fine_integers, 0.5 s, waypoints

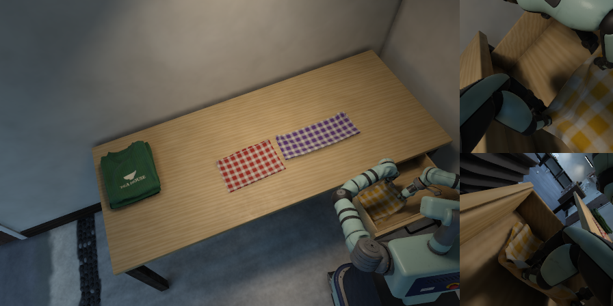R 409 -134 751, -2 10 -99, -21 97 10, 0, tips 12 24 104, 18 37 103, 3 37 105. L 519 -109 751, -5 15 -99, -28 95 16, 0, tips 14 -24 104, 18 -37 104, 4 -35 103. Base. Camera -130 677 2394, 51 1 -86, -13 -99 -9
40922,-13399,75086,3397,-31093,-1624,46,1210,2394,10361,1753,3651,10348,321,3748,10495,51933,-10874,75050,4430,-30726,-2404,0,1354,-2403,10386,1771,-3679,10358,416,-3500,10345,0,0,0

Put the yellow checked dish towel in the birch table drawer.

41546,-15752,72525,3385,-31061,-1738,0,1616,5380,9064,1425,1872,9255,469,2823,9911,52550,-13252,72523,4422,-30726,-2668,17,1647,-5382,9082,1495,-1961,9297,455,-2801,9935,12,-4,-3
